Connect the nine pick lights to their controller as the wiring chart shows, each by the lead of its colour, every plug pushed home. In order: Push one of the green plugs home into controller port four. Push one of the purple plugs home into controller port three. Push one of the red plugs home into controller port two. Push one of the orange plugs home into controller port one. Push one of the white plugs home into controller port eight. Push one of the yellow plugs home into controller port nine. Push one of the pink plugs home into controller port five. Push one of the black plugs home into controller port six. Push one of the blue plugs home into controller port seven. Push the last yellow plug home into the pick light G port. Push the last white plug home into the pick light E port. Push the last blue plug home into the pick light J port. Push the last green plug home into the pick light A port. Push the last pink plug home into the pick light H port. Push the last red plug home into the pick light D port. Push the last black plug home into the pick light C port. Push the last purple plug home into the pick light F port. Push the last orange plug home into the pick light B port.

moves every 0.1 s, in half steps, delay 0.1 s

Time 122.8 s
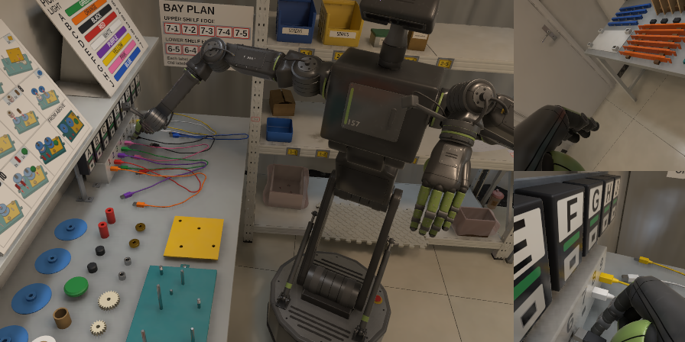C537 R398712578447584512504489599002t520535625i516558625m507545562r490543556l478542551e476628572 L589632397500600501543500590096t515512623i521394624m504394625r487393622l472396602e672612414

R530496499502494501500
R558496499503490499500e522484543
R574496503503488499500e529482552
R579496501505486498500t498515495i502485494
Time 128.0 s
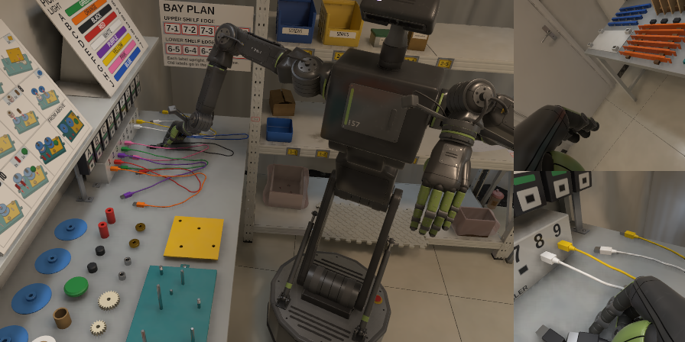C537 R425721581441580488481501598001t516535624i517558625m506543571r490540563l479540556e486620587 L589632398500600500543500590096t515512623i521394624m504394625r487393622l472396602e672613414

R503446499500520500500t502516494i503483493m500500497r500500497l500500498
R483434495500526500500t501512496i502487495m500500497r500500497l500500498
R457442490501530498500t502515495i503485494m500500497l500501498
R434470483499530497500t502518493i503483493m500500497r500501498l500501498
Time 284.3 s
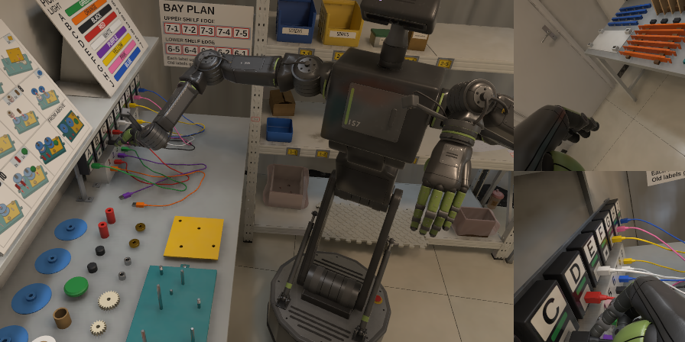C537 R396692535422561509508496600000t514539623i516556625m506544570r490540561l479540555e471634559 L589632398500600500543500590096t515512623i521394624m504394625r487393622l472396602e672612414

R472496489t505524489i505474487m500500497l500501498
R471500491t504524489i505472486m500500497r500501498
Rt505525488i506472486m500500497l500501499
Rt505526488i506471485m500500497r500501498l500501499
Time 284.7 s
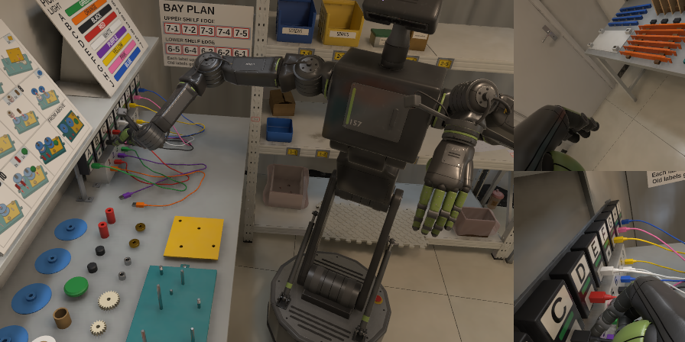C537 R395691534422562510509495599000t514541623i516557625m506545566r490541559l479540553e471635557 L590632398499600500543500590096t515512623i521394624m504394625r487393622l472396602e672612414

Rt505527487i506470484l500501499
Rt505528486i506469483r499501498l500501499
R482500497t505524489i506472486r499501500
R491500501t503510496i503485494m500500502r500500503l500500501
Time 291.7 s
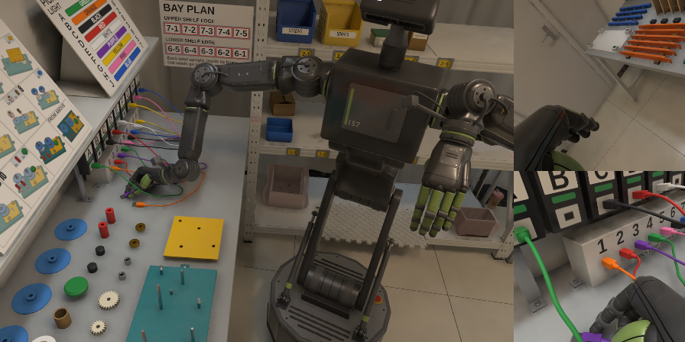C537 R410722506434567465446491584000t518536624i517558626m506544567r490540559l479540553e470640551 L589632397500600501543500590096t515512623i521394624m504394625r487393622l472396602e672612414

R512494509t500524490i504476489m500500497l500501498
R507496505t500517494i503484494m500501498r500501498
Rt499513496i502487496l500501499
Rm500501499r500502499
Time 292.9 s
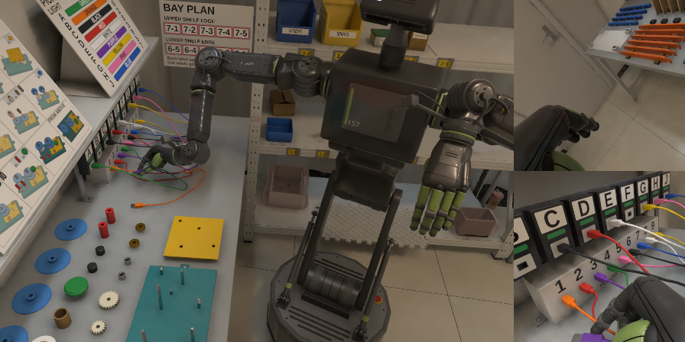C537 R418707521428566478463490592002t516535625i516559626m507545562r490543556l478542551e473632564 L589632398500600500543500590096t515512623i521394624m504394625r487393622l472396602e672612414

R502434576499534504500t502526489i504475488
R501440586500536504500t503528488i502472487
R498446592501534503500
R496456597499530502500t504525489i504476489
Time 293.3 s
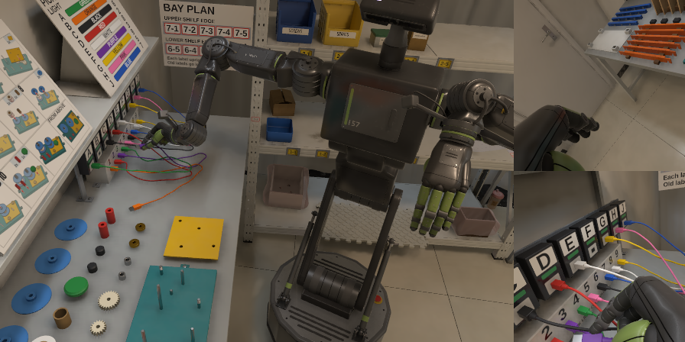C537 R418693538423564496487490599001t515536625i516558626m507545562r490543556l478542551e477627575 L589632398500600500543500590096t515512623i521394624m504394625r487393622l472396602e672612414

R495466601499524504500t503517494i503483494e535486552
R491480604499520502500t502514495i502486495e537488549
R487492600499516502500e529488535
R477502596501512503500e525490529
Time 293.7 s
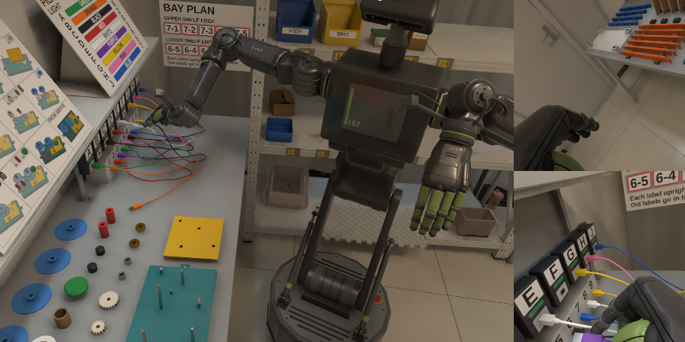C537 R416685561423563510506491599001t516535625i516559626m507545562r490543556l478542551e485623586 L589632398500600500543500590096t515512623i521394624m504394625r487393622l472396602e672612414

R466508588
R453516570500502500500t501516495i502485495
R444520549500502500500t501519493i503482493
R447518526t502521492i504480492
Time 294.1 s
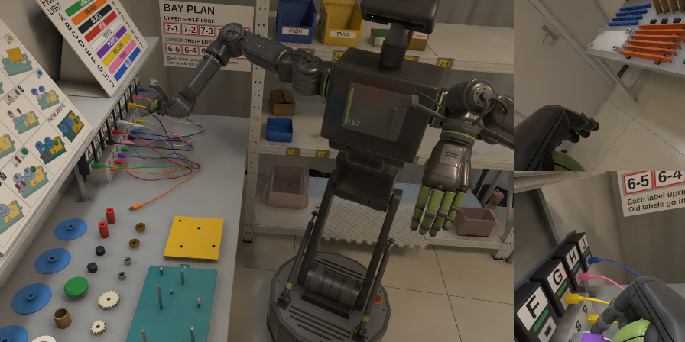C537 R408688580423562515512491599002t516535625i516559626m507545562r490543556l478542551e488621590 L589632398500600500543500590096t515512623i521394624m504394625r487393622l472396602e672612414

R458512509t502524491i504477490
R478504500t502526489i504475488
R496498499t503528488i502472487
Rt504525490i501476489
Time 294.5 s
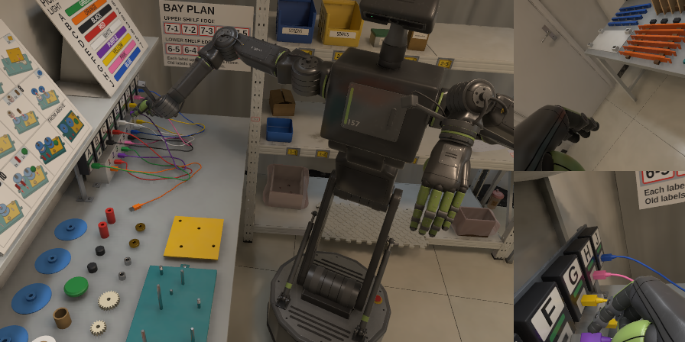C537 R399691584424563516512491599001t516536625i519558626m507545562r490543556l478542551e485623585 L589632397500600500543500590096t515512623i521394624m504394625r487393622l472396602e672612414

Rt504518494i501484494
R502498501t503514495i502487495
hold
Rt500515495
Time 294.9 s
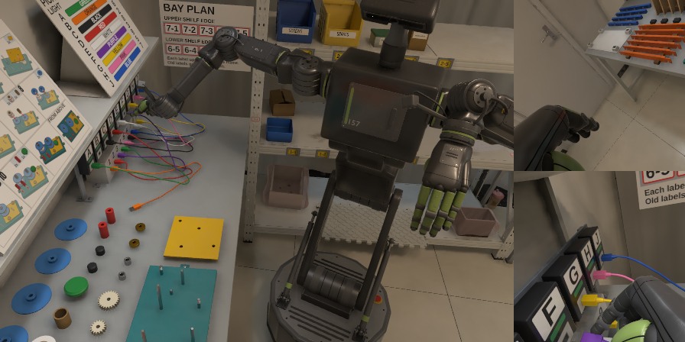C537 R399691584424563515512491599002t517535625i516559626m507545562r490543556l478542551e484623585 L589632398500600500543500590096t515512623i521394624m504394625r487393622l472396602e672612414

hold
hold
hold
hold
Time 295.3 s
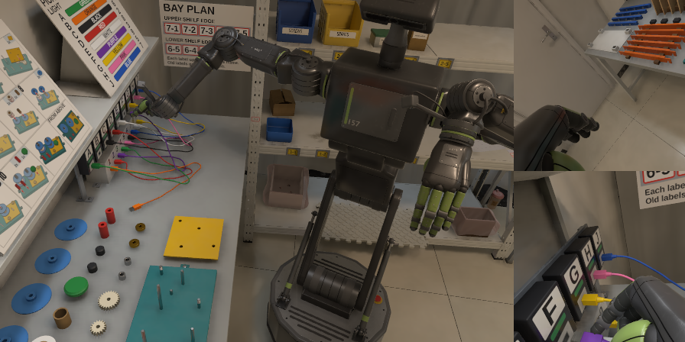C537 R399691584424563515512491599002t517535625i516559626m507545562r490543556l478542551e484623585 L589632398500600500543500590096t515512623i521394624m504394625r487393622l472396602e672612414

hold
R499500502497496501500
R497502501497492501500
R496500500500494500500
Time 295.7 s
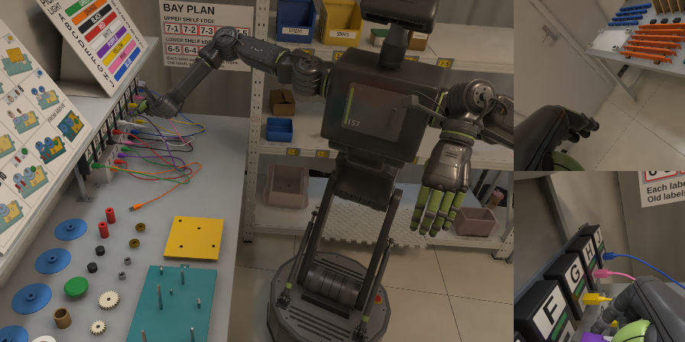C537 R399692584423562513510492599002t517535625i516559626m507545562r490543556l478542551e485623585 L589632398500600500543500590096t515512623i521394624m504394625r487393622l472396602e672612414

R496498500
R497496501
hold
hold
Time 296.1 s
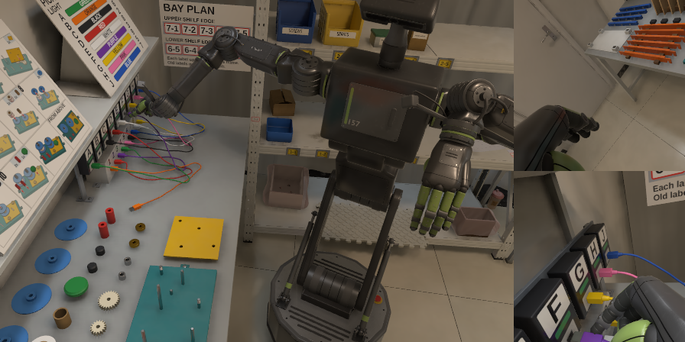C537 R397692584423563512509491599002t517535625i516559626m507545562r490543556l478542551e485623585 L589632398500600500543500590096t515512623i521394624m504394625r487393622l472396602e672612414

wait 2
R500498500500498500500
R498498499
R496498500
R494496500
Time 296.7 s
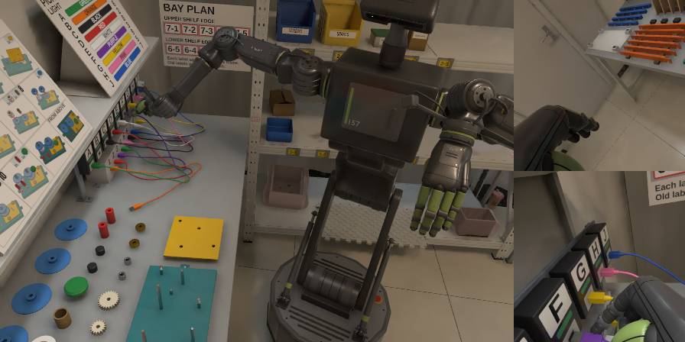C537 R397692584423563511508491599002t517535625i516559626m507545562r490543556l478542551e484623585 L589632398500600500543500590096t515512623i521394624m504394625r487393622l472396602e672612414

R491494501
R489492500
R492494499499498502500t501517494i503483494
Rt502519493i503481493
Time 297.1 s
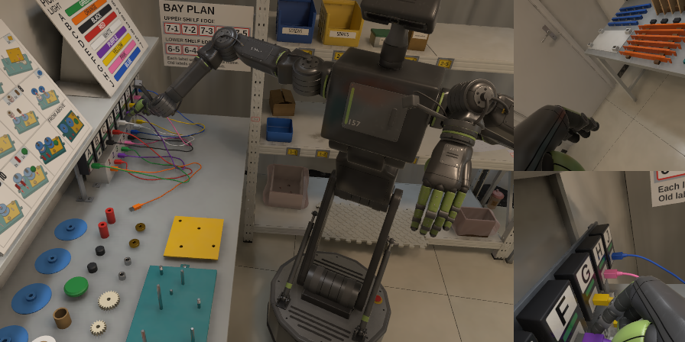C537 R395691584423563512508491599001t516536624i516559626m507545562r490543556l478542551e484623584 L589632398500600500543500590096t515512623i521394624m504394625r487393622l472396602e672612414

Rt503522492i504478491
Rt503524491i504476490
Rt503526489i504473488
Rt502527488i501471486
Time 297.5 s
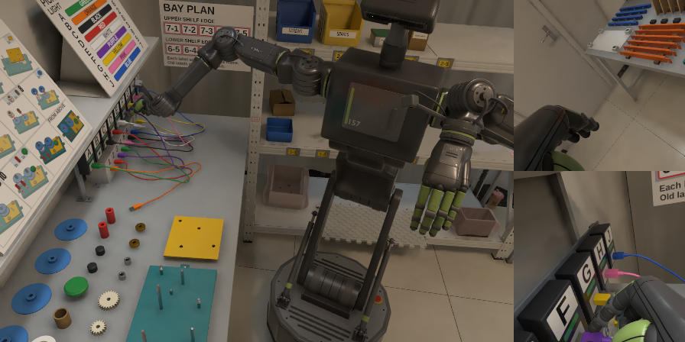C537 R395691584423563511507492599000t517537624i519559626m507545562r490543556l478542551e484623584 L589632398500600500543500590096t515512623i521394624m504394625r487393622l472396602e672612414

hold
R494498498t505531485i506467483
R488498497i505467483
R488498497t502515495i502483494
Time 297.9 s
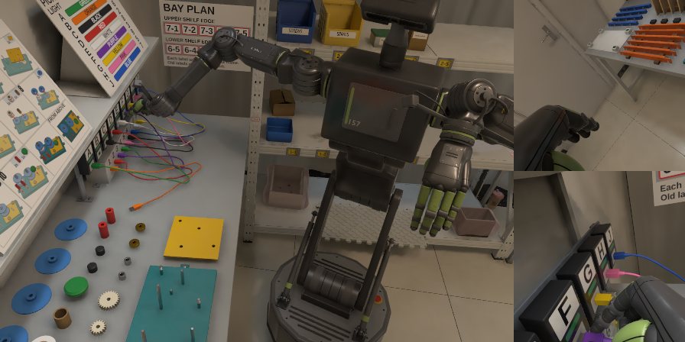C537 R394691584423562511507491599000t516537624i516559626m507545562r490543556l478542551e484623584 L589632398500600500543500590096t515512623i521394624m504394625r487393622l472396602e672612414

R494498498t501500500i501500500
R500500500t501497500i501502500
R501500503t501496500i501504500
R512500503497500501500t501497500e508504512
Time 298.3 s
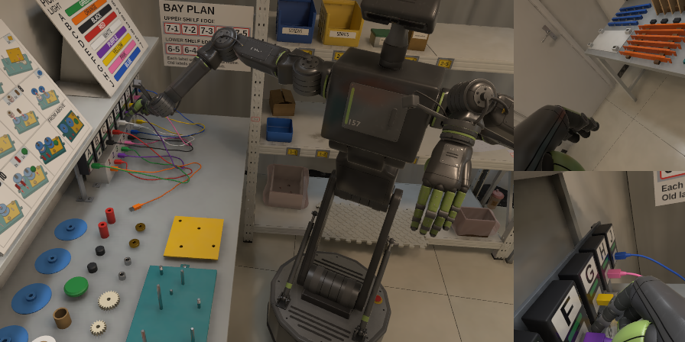C537 R394691584423562511507492599004t515534624i516562626m507545562r490543556l478542551e483623584 L589632398500600500543500590096t515512623i521394624m504394625r487393622l472396602e672612414

R529500503494502504500t500498500i500502500
R529498503493500506500t500498500m500499502r500499502l500499501
Ri499499500m500499506r500498504l500498504
Rr500500503l500499503
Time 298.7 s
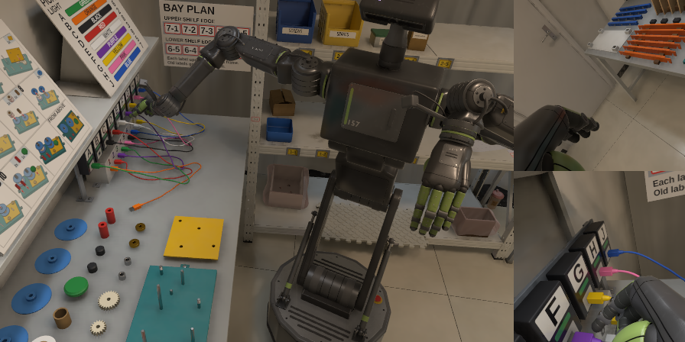C537 R398691584421561509507495600008t516531624i516564626m507544564r490542557l478541551e486623587 L589632398500600500543500590096t515512623i521394624m504394625r487393622l472396602e672612414

Rm500500504r500500503l500500503
Rm500500502l501500502
R503498499r500499502
Rt499500500i500499499m500500502r500499503l501499502
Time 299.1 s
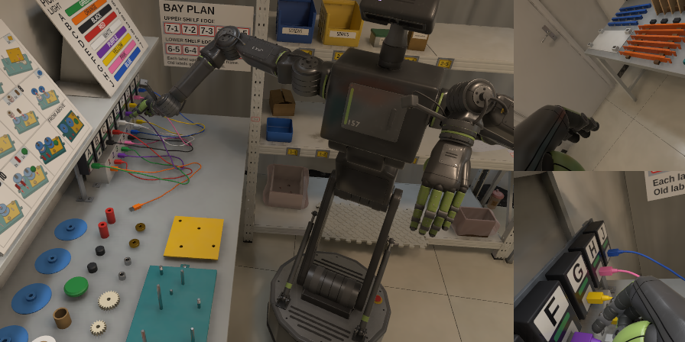C537 R398692584421561509507495600008t516531624i516564626m507544569r490542561l478540555e486623587 L589632398500600500543500590096t515512623i521394624m504394625r487393622l472396602e672612414

R504496500r500499503l500499502
Rm500499503r500499503l500499502
Rm500500502l500500502
Rm500500502r500500502
Rm499500502l500500501
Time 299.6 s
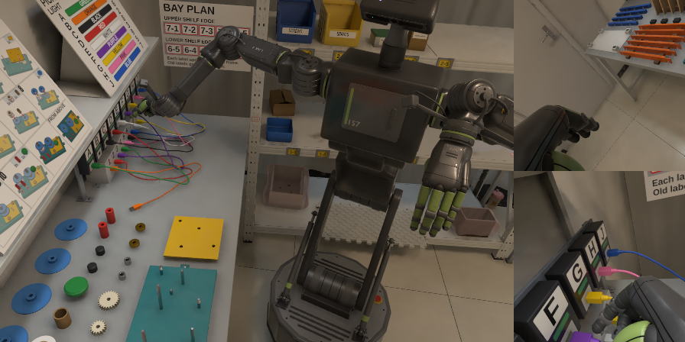C537 R398692584421561509507495600007t515531624i516563625m507543572r490540565l478539559e486623587 L589632398500600500543500590096t515512623i521394624m504394625r487393622l472396602e672612414

R503498499
R503500499
R503502497t500505500i500496500m500501501l501500501
hold
Rt500505500i500496500
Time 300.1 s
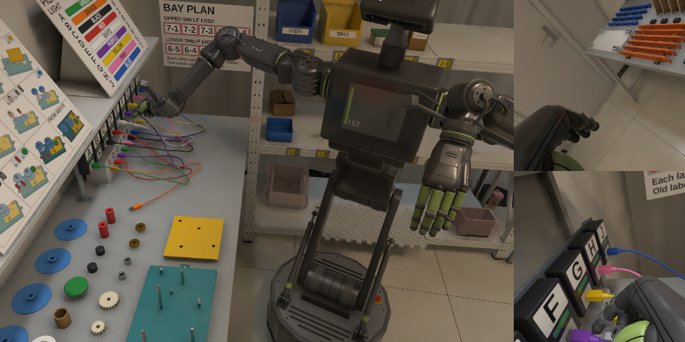C537 R398692583421561509507495600004t515533624i516561625m506543574r490541566l479539559e486623587 L589632398500600500543500590096t515512623i521394624m504394625r487393622l472396602e672612414

Ri500501500
Rt501509497i502490497m500500498r500500499l500500499
Rt502515494i503484494m500500497r500500497l500500497
R500496500i502485495m500500497
R491494496t501508498i501491497m500500497r500500497l501500497
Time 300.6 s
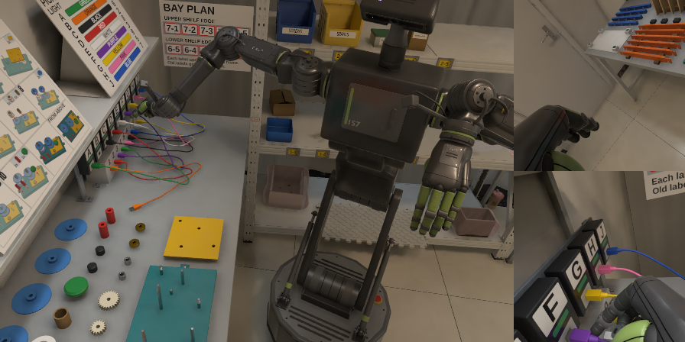C537 R398692584421561509507495600000t515538624i516558625m506544573r490541565l479539558e486623587 L589632398500600500543500590096t515512623i521394624m504394625r487393622l472396602e672612414

R482494491500500500500t501508497i501491497m500500497r500500497
R475496488m500500497l500501498
R471498486t502504499i501495499m500500497r499501498
Rm500500499r499501500
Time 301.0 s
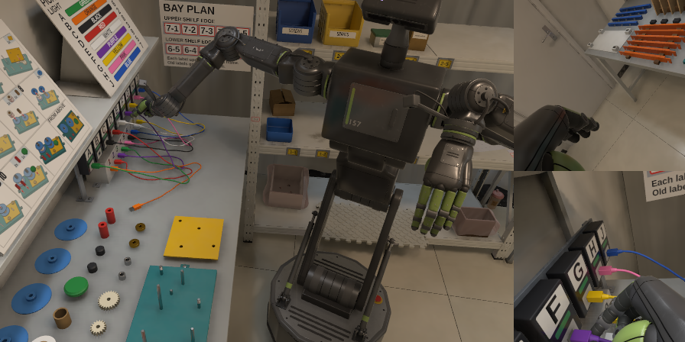C537 R397692583421561510508495600000t514539623i516558625m506544569r491540561l479539555e485624585 L590631398499600500543500590096t515512623i521394624m504394625r487393622l472396602e672612414

Ri501493498m500499501l500500501
Rt504504499i502490497r500500501
R487500490t506504499i502488496
R488500493t504503499i501491497
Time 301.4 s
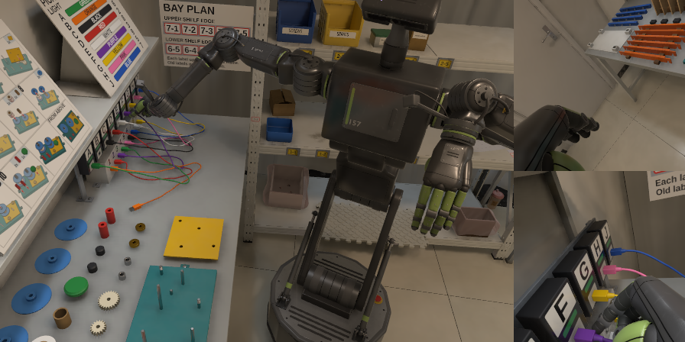C537 R396692583421561510508495600000t511540622i515562626m506543569r490541561l478540556e484624584 L590631398499600500543500590096t515512623i521394624m504394625r487393622l472396602e672612414

R493500497t501500500i500497499
R499498502t500498500i500501500
R501498503t500496501i499503500
R504496501t501494501i500505500
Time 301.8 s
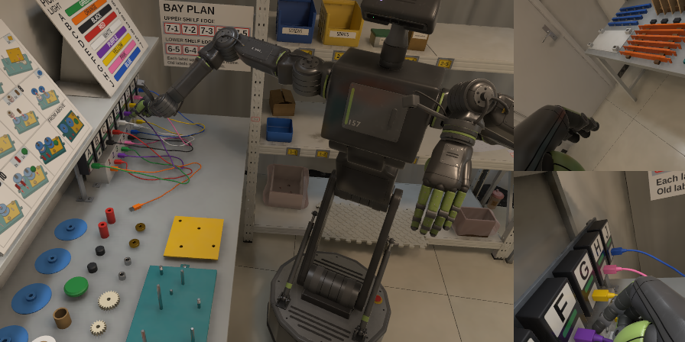C537 R396692583421561509508495600000t510539622i515563626m506543569r490541561l478540556e484623585 L589632398500600500543500590096t515512623i521394624m504394625r487393622l472396602e672612414

R508494501t503491502i500503500m500500502r500500502l500500502
R517488500t504493501i500501499
R530482499i500499499m500500502r500499503
R542478497i500498500m500500502r500500502l500500501
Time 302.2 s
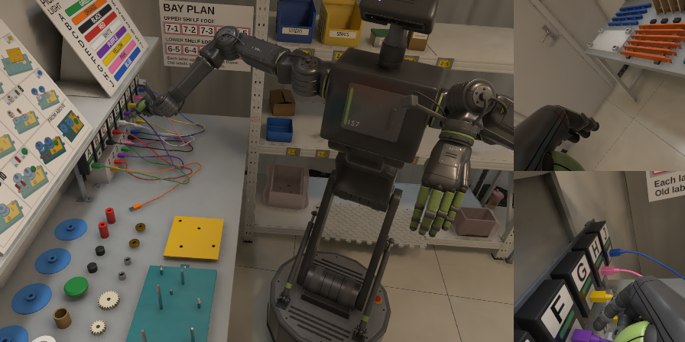C537 R398690583421561509507495600009t514530624i515566625m506543571r490541563l478540557e486623586 L589632398500600500543500590096t515512623i521394624m504394625r487393622l472396602e672612414

R550474487m500500502r500500502l500500501
R552476471500496500500t501499501i500499500m500500502e523496524
R543486440501488498500
R529496410501482496500l501499501
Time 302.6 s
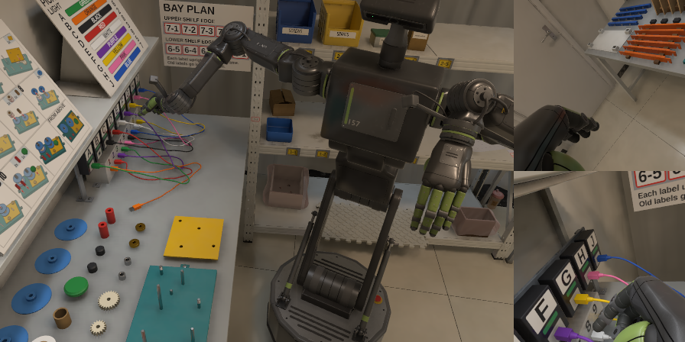C537 R408686578421561507505495600010t515529624i515565626m506543573r490541565l478540558e491620592 L589631398500600500543500590096t515512623i521394624m504394625r487393622l472396602e672612414

R522502395503480497500
R521504392503478497500
R522506395503478497500
R522508395501478498500
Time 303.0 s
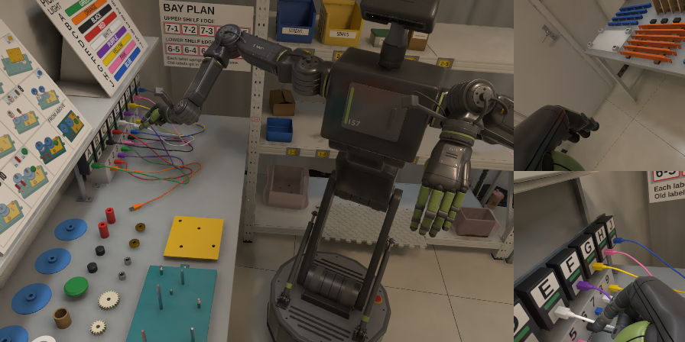C537 R413687555423563496489493599010t515529625i515565625m506543574r490541566l479539559e486622587 L589632397500600500543500590096t515512623i521394624m504394625r487393622l472396602e672612414

R523510397501478498500
R522510399501480496500
R522514395501478496500
R521518397503478497500
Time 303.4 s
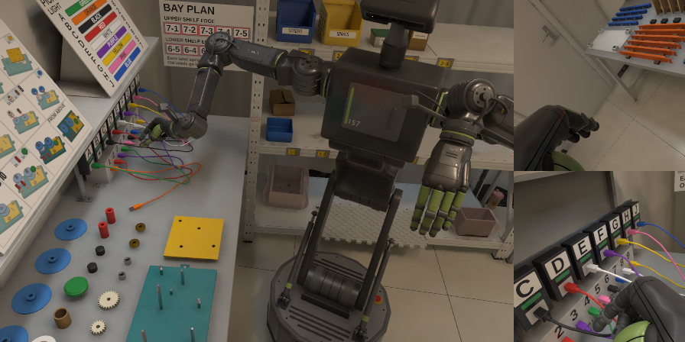C537 R418690531426565484473492596010t515529625i515565625m506543574r490541566l479539559e479625577 L589632398500600500543500590096t515512623i521394624m504394625r487393622l472396602e672612414

R520520398503478497500
R521524403501480496500
R521528407501480498500
R518536415501482498500
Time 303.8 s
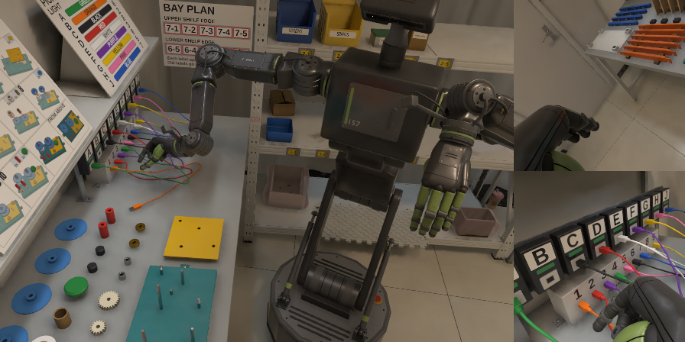C537 R422696508431567474458491590010t515529625i515565625m506543574r490541566l479539559e473630564 L589632397500600500543500590096t515512623i521394624m504394625r487393622l472396602e672612414

R516552431501488498500e484526427
R512566449e488528431
R509560467
R507548481
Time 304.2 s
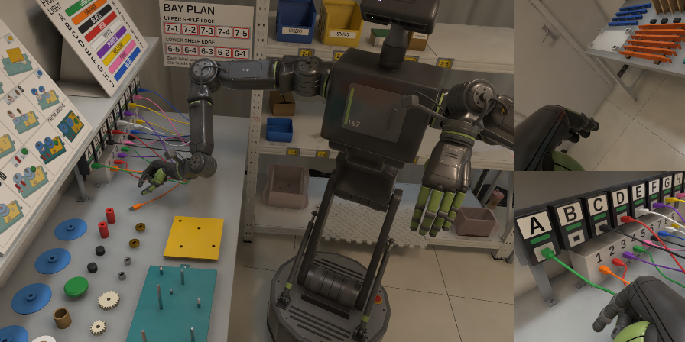C537 R424709494433568470451491587010t515529625i515565625m506543574r490541566l479539559e469636548 L589632397500600500543500590096t515512623i521394624m504394625r487393622l472396602e672612414

R505524493
hold
hold
hold
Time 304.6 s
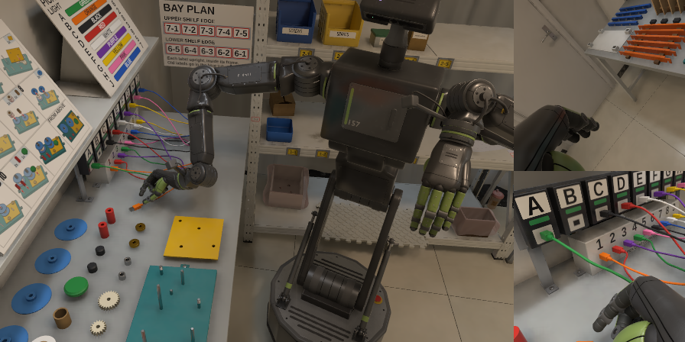C537 R425714492433568470452491587010t515529625i515565625m506543574r490541566l479539559e469640543 L589632398500600500543500590096t515512623i521394624m504394625r487393622l472396602e672612414

hold
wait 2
R500496500
hold
hold
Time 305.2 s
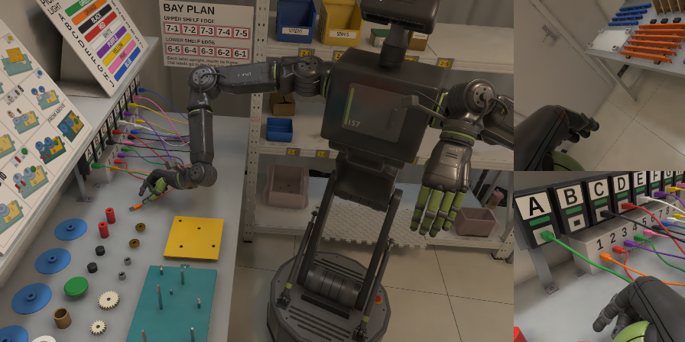C537 R425713492433568470451491587010t515529625i515565625m506543574r490541566l479539559e469640543 L589632397500600501543500590096t515512623i521394624m504394625r487393622l472396602e672612414

R499500502500498500500
R485512500499498502500
R473528498499498502500
R482534497499498502500
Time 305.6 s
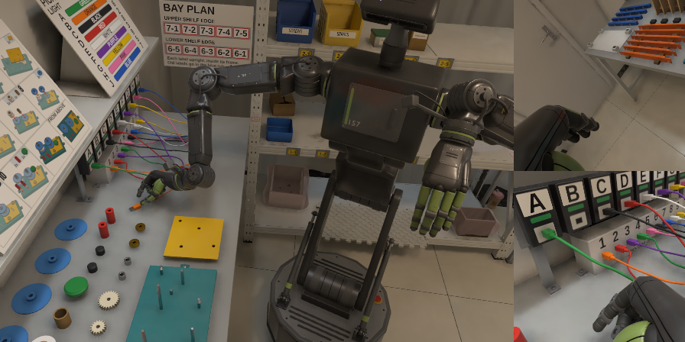C537 R422716492433568469451491587010t515529625i515565625m506543574r490541566l479539559e469640543 L589632398500600500543500590096t515512623i521394624m504394625r487393622l472396602e672612414

R494532500t500506500i500495500
R502520501
R502506501t500506500i501495500
Rt498505500i501495500
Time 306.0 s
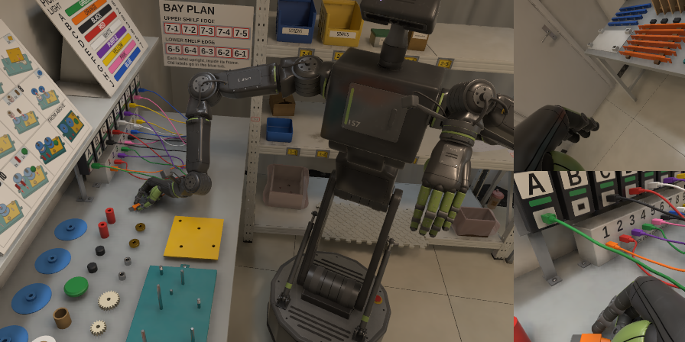C537 R420721491433567468450491586004t517533625i515561626m506543574r490541566l479539559e470644540 L589632397500600501543500590096t515512623i521394624m504394625r487393622l472396602e672612414

Rt499506498i501493498
Rt499518494i502482494m500500498r500500498l500500498
Rt501527488i505473488m500500497r500500497
R503496503t501529487i505472487m500500497r500500497l501500497
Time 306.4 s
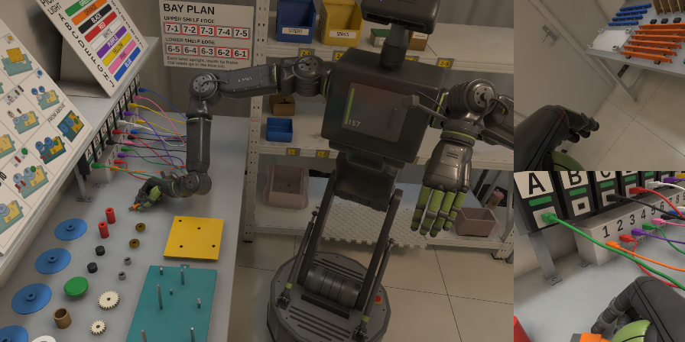C537 R420721491433567468450491586001t517535625i516559626m506543573r490541565l479539558e470644540 L589632397500600500543500590096t515512623i521394624m504394625r487393622l472396602e672612414

R506472502m500500497r500500497
R506444502500502500500t501528488m500500497r500500497l501501498
R505424509499508502500t500521492i503479492m500500497r500500497l500500498
R503420514499516502500t500518494i502483494m500500497r500500497l500500498
